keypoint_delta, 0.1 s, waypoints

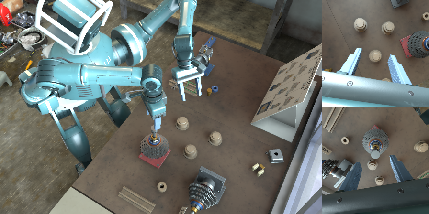R -23 921 658, 1 100 -1, -39 1 92, 60. L 119 965 802, 17 91 -38, -92 1 -39, 57. Base. Camera 1172, 0 79 61, 100 0 0

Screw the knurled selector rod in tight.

R500493500501500500500500499 L499501499502500499502500500 B500500500
